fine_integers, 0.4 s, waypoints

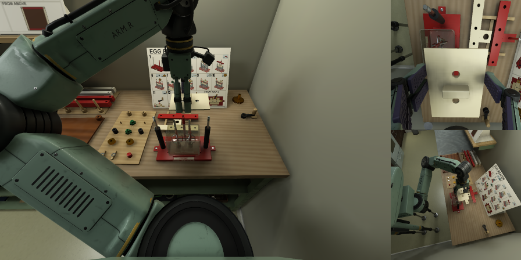R 596 37 222, 1 0 -100, 100 2 1, 87. Base. Head 0 48. Camera 235 0 474, 67 0 -74, 0 -100 0
59566,3693,22248,21922,22433,112,8730,0,0,0,-7,8392

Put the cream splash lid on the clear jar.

55112,6344,19728,22035,22410,7,7524,-5,4,-1,3,8389
